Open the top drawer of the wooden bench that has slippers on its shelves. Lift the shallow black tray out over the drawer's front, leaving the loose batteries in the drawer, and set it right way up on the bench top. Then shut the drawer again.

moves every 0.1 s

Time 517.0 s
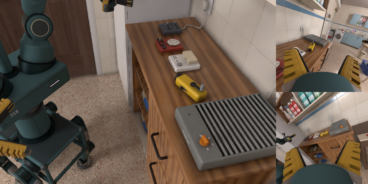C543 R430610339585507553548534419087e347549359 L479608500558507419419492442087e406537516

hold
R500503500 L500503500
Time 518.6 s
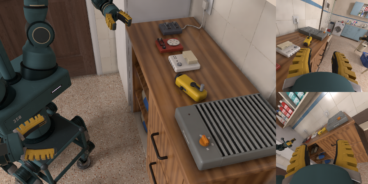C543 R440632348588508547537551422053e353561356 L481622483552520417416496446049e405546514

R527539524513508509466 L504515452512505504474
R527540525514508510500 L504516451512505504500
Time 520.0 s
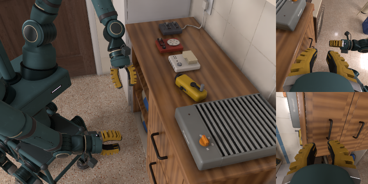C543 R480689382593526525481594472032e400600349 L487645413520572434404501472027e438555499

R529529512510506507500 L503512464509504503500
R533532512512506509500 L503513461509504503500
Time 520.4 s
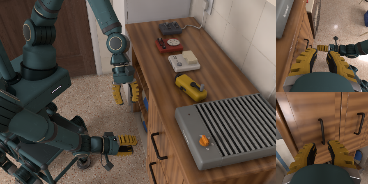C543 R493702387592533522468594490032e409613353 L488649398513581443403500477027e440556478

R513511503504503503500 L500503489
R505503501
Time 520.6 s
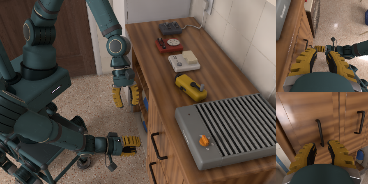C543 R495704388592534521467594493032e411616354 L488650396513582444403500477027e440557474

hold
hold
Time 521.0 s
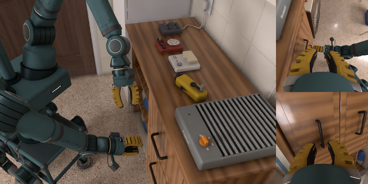C543 R499704389592534521467594492032e412617355 L488650396513582444403500477027e440557474

R534512509
R536512509
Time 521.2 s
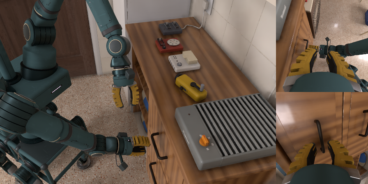C543 R506707391592534521467594492032e415621359 L488650396513582444403500477027e440557474

R532510508
R526508507
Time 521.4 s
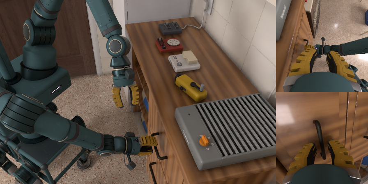C543 R513709393592534521467594492032e418626362 L488650396513582444403500477027e440557474

R519507504
R515506503
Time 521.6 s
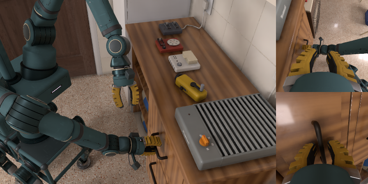C543 R517711393592534521467594492032e420629364 L488650396513582444403500477027e440557474

R509503502
hold
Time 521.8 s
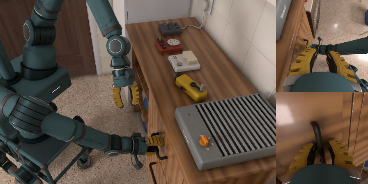C543 R518712394592534521467594492032e421631366 L488650396513582444403500477027e440557474

hold
R500500500500500500468
hold
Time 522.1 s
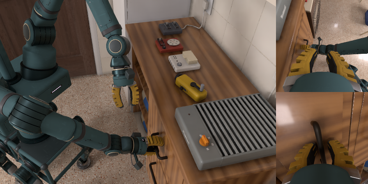C543 R518711394592534521467594492032e421631366 L488650396513582444403500477027e440557474

hold
hold
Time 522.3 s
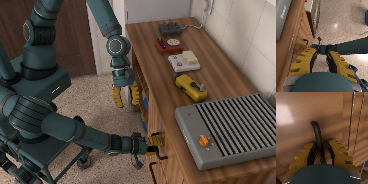C543 R518711394592534521467594492026e421631366 L488650396513582444403500477027e440557474

hold
hold
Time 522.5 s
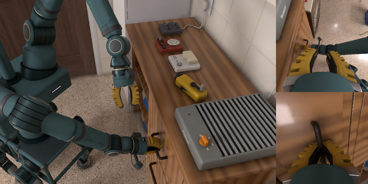C543 R518711394592534521467594492000e421631366 L488650396513582444403500477027e440557474

hold
hold
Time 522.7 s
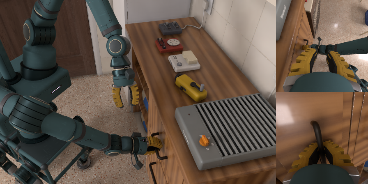C543 R519711394592534521467594492000e421631366 L488650396513582444403500477027e440557474

R497500499
R486500497
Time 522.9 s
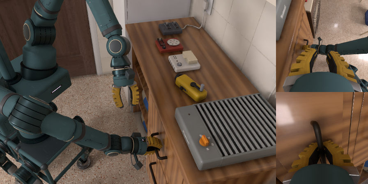C543 R518711394592534521467594492000e421631366 L488650396513582444403500477027e440557474

R473500494
R458500491
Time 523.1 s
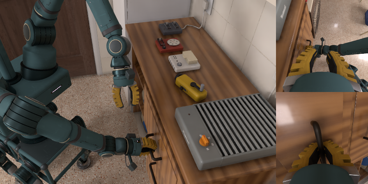C543 R511711392592534521467594492000e419629363 L488650396513582444403500477027e440557474

R449500489e482481477
R445500488e481483477
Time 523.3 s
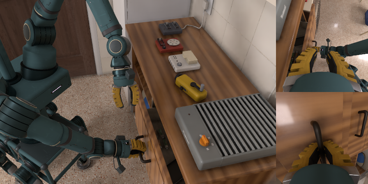C543 R499711389592534521467594492000e415625358 L488650396513582444403500477027e440557474

R446500488e480485478
R445500488
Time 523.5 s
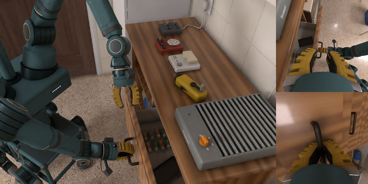C543 R487711387592534521467594492000e411621353 L488650396513582444403500477027e440557474

R445500488
R444500487
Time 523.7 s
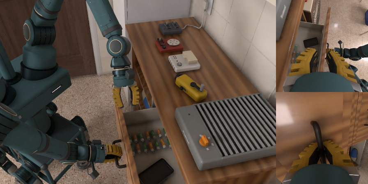C543 R475711384592534521467594492000e406619348 L488650396513582444403500477027e440557474

R447500488
R453500489
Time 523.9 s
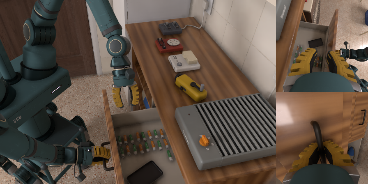C543 R464711381592534521467594492000e401618343 L488650396513582444403500477027e440557474

R459500490
R467499492
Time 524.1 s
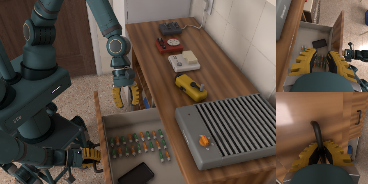C543 R455711379592534521467594492000e396617340 L488650396513582444403500477027e440557474

R477499494
R488499497
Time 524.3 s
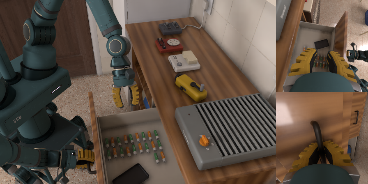C543 R451711378592534521467594492000e393617338 L488650396513582444403500477027e440557474

hold
hold
hold
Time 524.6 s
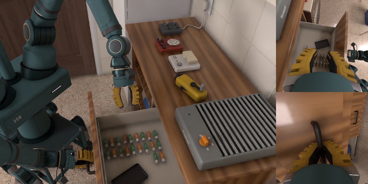C543 R451711378592534521467594492000e393617338 L488650396513582444403500477027e440557474

R500499499500500500514 L504513497501496501500
L508527494501492503500
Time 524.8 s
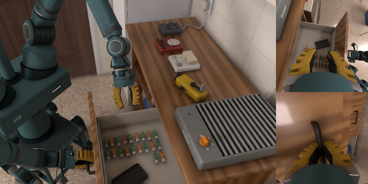C543 R451711378592534521467594492000e393617338 L489652396514582445403499475027e441558473

L512540491501488505500
L514545491502486505500
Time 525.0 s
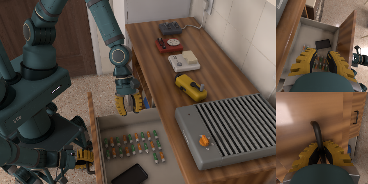C543 R451711378592534521467594492008e393617338 L492660394515583446406496467027e445562468

R500500500 L514549490502485505500
L513551489501485505500
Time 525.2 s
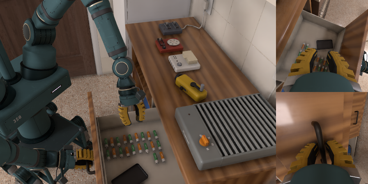C543 R451711378592534521467594492022e393617338 L495671392517585450410493457027e449568461

L512552489501488504500
L511551489501492503500
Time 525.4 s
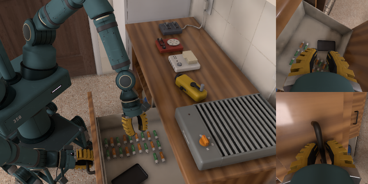C543 R451711378592534521467594492022e393617338 L497683389519586452415490448027e454576455

L509550488
L508551488
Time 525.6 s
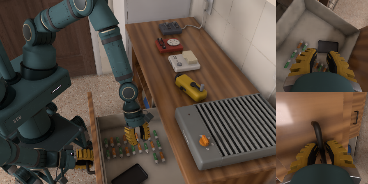C543 R451711378592534521467594492022e393617338 L499693387519586453417489446027e459585452

L507551487
L506548487
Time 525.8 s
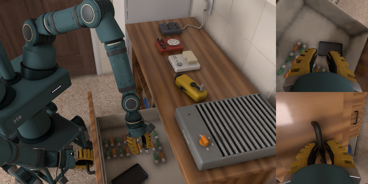C543 R451711378592534521467594492022e393617338 L501705384519586453417489446027e464595449

L504539490
L503526494
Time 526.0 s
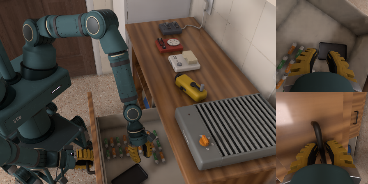C543 R451711378592534521467594492022e393617338 L502714381519586453417489446027e466603447

L502513497
L501504498
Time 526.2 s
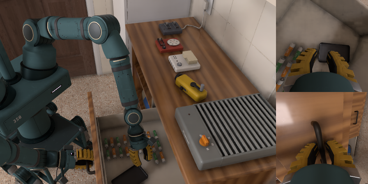C543 R451711378592534521467594492022e393617338 L503717381519586453417489446027e467607446

hold
hold
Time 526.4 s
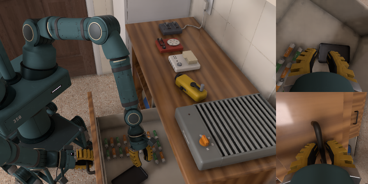C543 R451711378592534521467594492022e393617338 L503717381520586453417489446027e467607446

L502510497
L504520493
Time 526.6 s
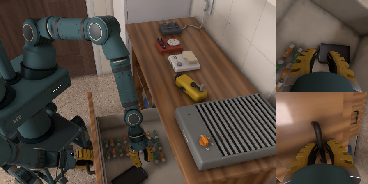C543 R451711378592534521467594492022e393617338 L503719380520586453417489446027e468609446

L505524492
L504523493
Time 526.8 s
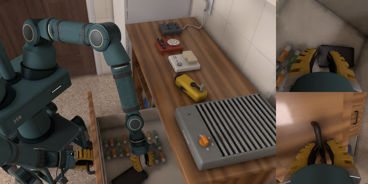C543 R451711378592534521467594492022e393617338 L504724378519586453417489446027e468614444

L502520496
L501517499
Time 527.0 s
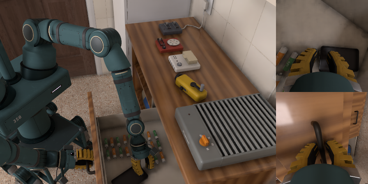C543 R451711378592534521467594492022e393617338 L504729377519586453417489446027e468619443

L500513500
L499511500
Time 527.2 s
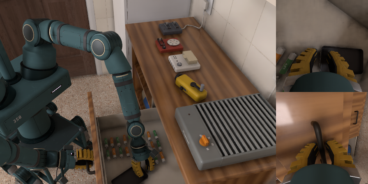C543 R451711378592534521467594492022e393617338 L505732377520586453417489446027e469621443

hold
L500507501
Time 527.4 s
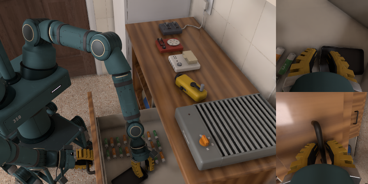C543 R451711378592534521467594492022e393617338 L504732377520586453417490446027e469622443

hold
hold
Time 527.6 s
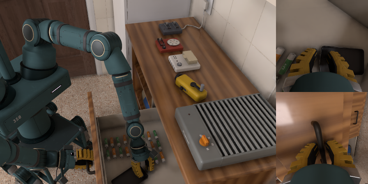C543 R451711378592534521467594492022e393617338 L504732377521586453417490446027e468622442

L500507501500500501473
hold
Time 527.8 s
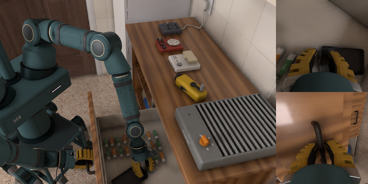C543 R451711378592534521467594492022e393617338 L504732377521586453417491446027e468622442

hold
hold
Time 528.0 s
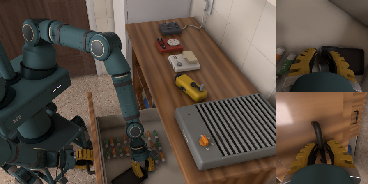C543 R451711378592534521467594492022e393617338 L505732377521586454417491446023e468622442

hold
hold
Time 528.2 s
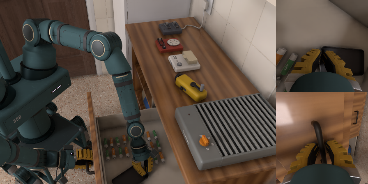C543 R451711378592534521467594492022e393617338 L505732377520586453417490446001e469622443

L498502500
L498494500
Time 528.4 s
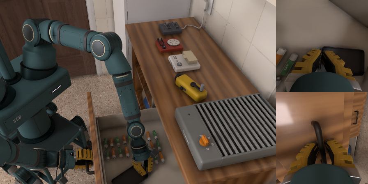C543 R451711378592534521467594492022e393617338 L505732378520586453417490446000e469622443

L499484501
L502475502
